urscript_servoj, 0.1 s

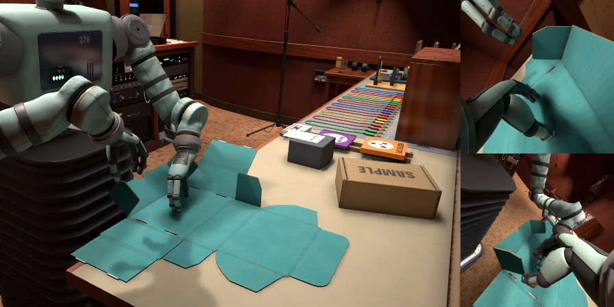R joints 40 54 -32 121 114 -87 -6, 378 -124 940, -1 6 -100, 0 100 6, 39, tips 13 13 105, 18 65 105, 3 65 105. L joints 33 14 -34 105 64 -92 6, 434 -14 845, 12 2 -99, -32 95 -3, 60, tips 12 -3 104, 18 -76 106, 4 -76 105. Torso joints 255. Base. Camera 910 -662 1278, -44 82 -36, 87 49 4
servoj([0.7009, 0.9370, -0.5557, 2.1175, 1.9850, -1.5172, -0.0988]) # right
rq_move(130) # right
set_thumb([0.013, 0.013, 0.105]) # right
set_index([0.018, 0.065, 0.105]) # right
set_middle([0.003, 0.065, 0.105]) # right
servoj([0.5821, 0.2522, -0.5921, 1.8392, 1.1254, -1.6132, 0.1090]) # left
rq_move(64) # left
set_thumb([0.012, -0.003, 0.104]) # left
set_index([0.018, -0.076, 0.106]) # left
set_middle([0.004, -0.076, 0.105]) # left
set_torso([0.255])
set_base([0.000, 0.000, 0.0000])

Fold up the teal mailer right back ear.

servoj([0.6564, 0.9118, -0.4789, 1.9932, 2.0548, -1.4841, -0.2901]) # right
rq_move(129) # right
set_thumb([0.013, 0.014, 0.105]) # right
set_index([0.017, 0.065, 0.105]) # right
servoj([0.5342, 0.2241, -0.5956, 1.9002, 1.0045, -1.6503, 0.2948]) # left
rq_move(63) # left
set_index([0.018, -0.076, 0.105]) # left
